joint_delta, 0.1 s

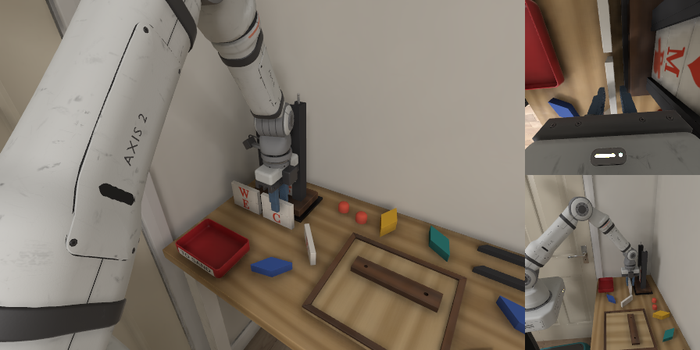R joints -13 44 99 0 36 -71, 604 129 68, 1 0 -100, 99 -10 1, 26. Torso joints 536. Base. Camera 113 -180 526, 68 49 -54, 54 -84 -8

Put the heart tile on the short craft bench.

R483443511474512537500 B500500500
